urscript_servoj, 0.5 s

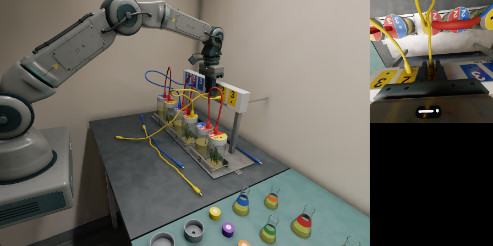R joints -10 49 -4 55 3 71 4, 732 100 242, 9 1 -100, -5 100 0, 21. Torso joints 596. Base. Camera 231 -598 495, 44 79 -43, 89 -46 6
servoj([-0.1781, 0.8485, -0.0629, 0.9572, 0.0439, 1.2462, 0.0747])
rq_move(206)
set_torso([0.596])
set_base([0.000, 0.000, 0.0000])

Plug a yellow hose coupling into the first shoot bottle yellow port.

servoj([-0.1772, 0.8514, -0.0627, 0.9369, 0.0437, 1.2658, 0.0748])
